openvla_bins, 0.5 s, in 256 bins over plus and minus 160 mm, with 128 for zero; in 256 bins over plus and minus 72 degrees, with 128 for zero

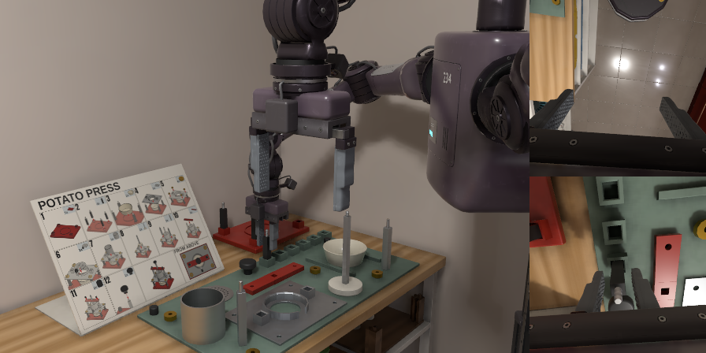R 6 173 1453, 1 97 26, 73 17 -66, 34. L 42 17 675, 1 97 26, 76 16 -63, 110. Base. Camera 615, -1 -97 -26

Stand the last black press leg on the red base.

128 131 129 128 128 128 0 128 128 128 128 128 128 255 128 128 128
